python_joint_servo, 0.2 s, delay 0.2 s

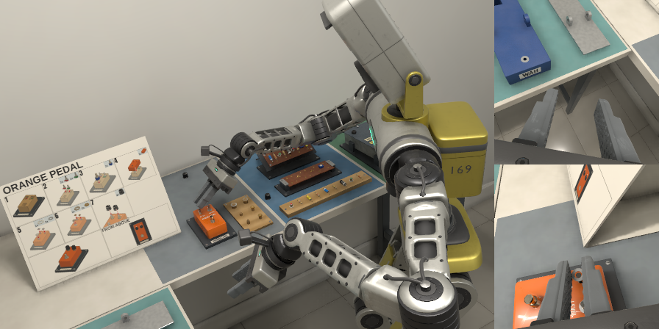R joints 39 35 -41 98 -139 55 12, 588 -134 87, 68 39 -62, 50 -87 1, 12. L joints 83 84 -90 137 -136 55 60, 438 277 162, 73 -10 -68, -14 -99 0, 39. Torso joints 431. Base. Camera 255 1098 982, 12 -84 -53, -99 -6 -14
right.servo_j([0.686, 0.607, -0.717, 1.713, -2.419, 0.966, 0.201])
right.gripper.move(0.012)
left.servo_j([1.441, 1.472, -1.573, 2.399, -2.369, 0.965, 1.043])
left.gripper.move(0.039)
torso.move(0.431)
base.move(0.000, 0.000, 0.000)

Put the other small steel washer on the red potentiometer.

right.servo_j([0.680, 0.595, -0.724, 1.691, -2.429, 0.947, 0.195])
right.gripper.move(0.007)
